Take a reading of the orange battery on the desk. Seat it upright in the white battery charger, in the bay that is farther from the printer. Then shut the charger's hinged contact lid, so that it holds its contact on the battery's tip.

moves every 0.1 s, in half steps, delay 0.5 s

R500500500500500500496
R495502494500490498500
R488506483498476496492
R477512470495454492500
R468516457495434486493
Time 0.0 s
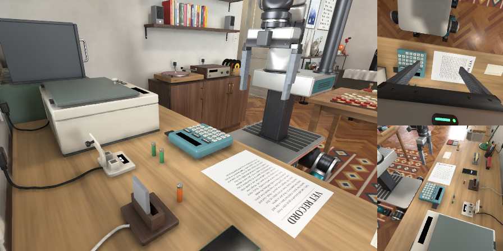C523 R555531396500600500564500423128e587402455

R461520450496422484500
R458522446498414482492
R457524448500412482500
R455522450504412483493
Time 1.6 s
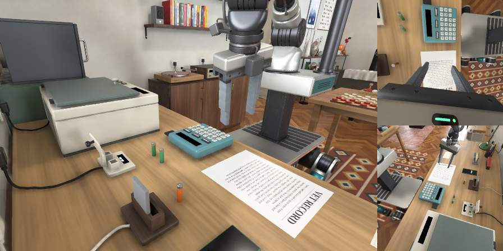C523 R531542372505596528580479557074e559436425

R439532450496414519500
R441532448492414517493
R445534447487414515500
R447536447485416512500
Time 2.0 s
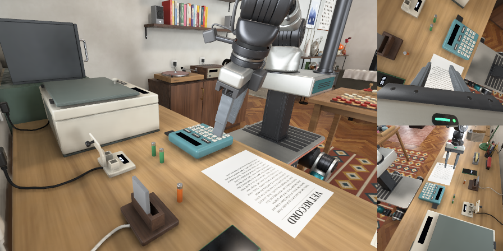C523 R521547365482594531547481586059e561444418

R453540448485416510500
R457542450482418506500
R465546455482420502500
R472546461482424498497
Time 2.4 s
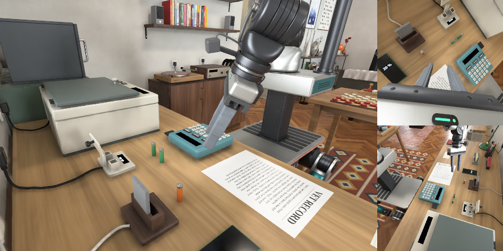C523 R511552357463592515503485599046e561443419

R483542470485436495497
R490534479487450495500
R495524488492468497500
hold
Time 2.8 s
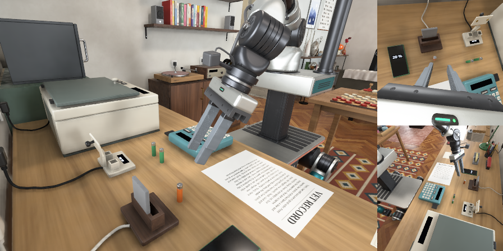C523 R504559349458590489460492591046e556441423

hold
hold
R500500500
hold
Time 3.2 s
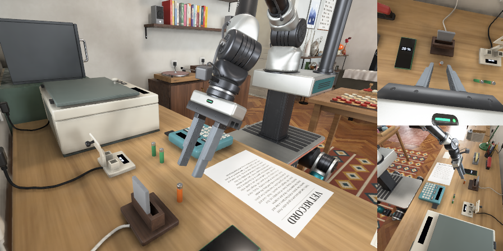C523 R501565345466590471434499575043e548444428

R498504500500500500493
R492518501
R484534502500500500494
R478546500
R478550496500500500497
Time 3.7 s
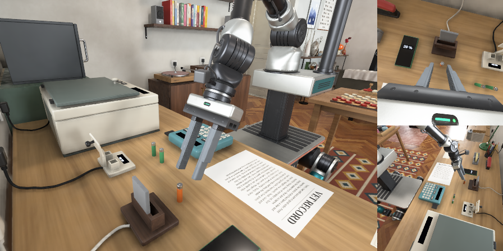C523 R501566344467589469431500573043e547444429

R481546492
R487538491
R493524493
hold
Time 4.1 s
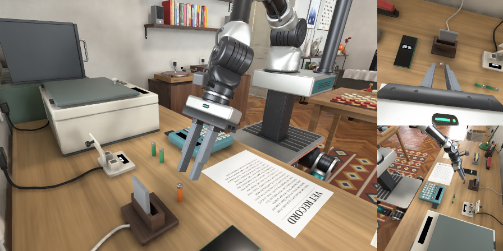C523 R500569344467590470431500573030e546448428

hold
R500502500500500500473
hold
hold
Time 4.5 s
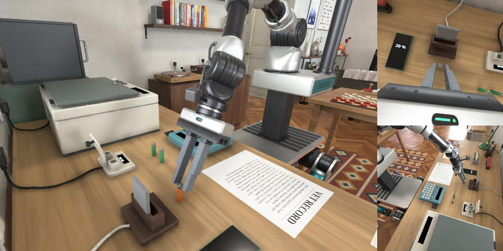C523 R497576343468590470431500573027e544454426

hold
hold
hold
R498476502
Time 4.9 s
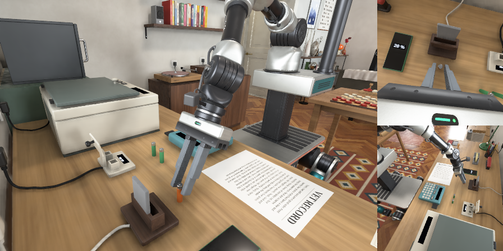C523 R497577343467590470431500573013e544454426

R494450505500502500500
R481414510
R466400519500506500500
R435414539500508500500
R411440553500510498500
R390470565500512498500
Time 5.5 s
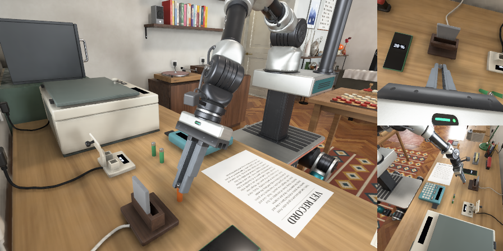C523 R497574343467589470432500573013e544452427

R380486572500512500500
R379496572500512500500
R377498574500512500500
R377500574500512500500
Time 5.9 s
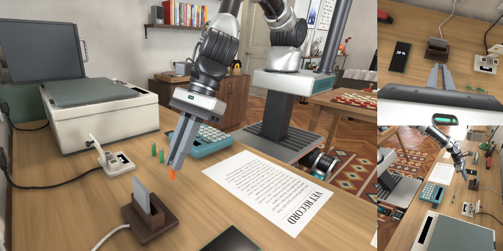C523 R489560348466589471434500575013e541445435

R379504572500512502500
R395518561498510502500
R414534547500508502500
R442546528500506500500
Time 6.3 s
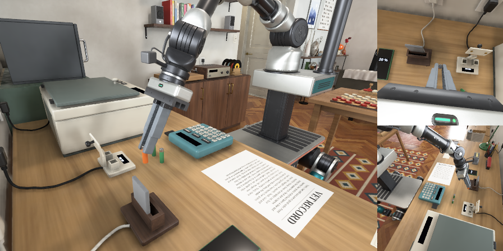C523 R470558359465590473439500580013e533449443

R467546511
R484532502
R494518501500502502500
hold
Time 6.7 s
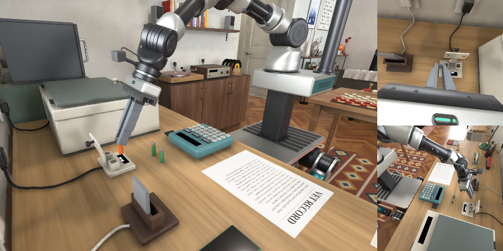C523 R452561370463590475444500583013e527457449

hold
hold
hold
R500502500
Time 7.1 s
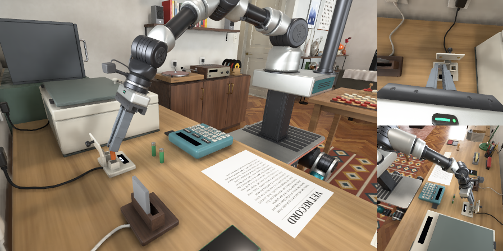C523 R448567371463590476445500584013e525463448

R500506500
R500512500
R502516498
R502516500
R500516500
R500514500
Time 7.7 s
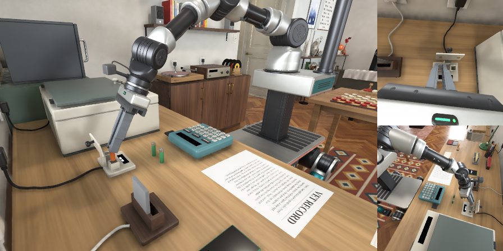C523 R448567371462590476446500584013e525463448

R500514500
R500514498
R500516500
R500514500500500500511
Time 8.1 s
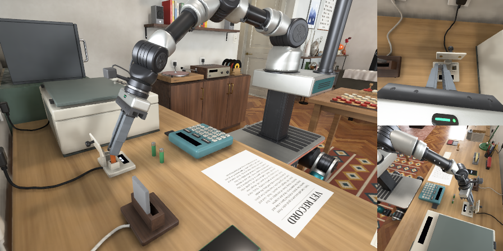C523 R448570371462590476446500584013e525465447

R500510500
hold
hold
hold
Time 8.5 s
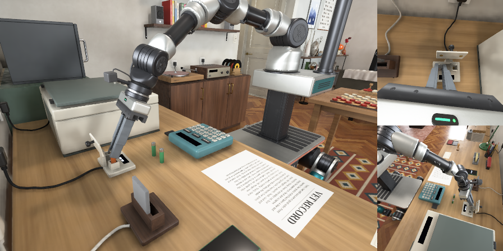C523 R448572371462590476446500584013e525466447

hold
R498474500
R494446501498500500504
R478410504496500504500
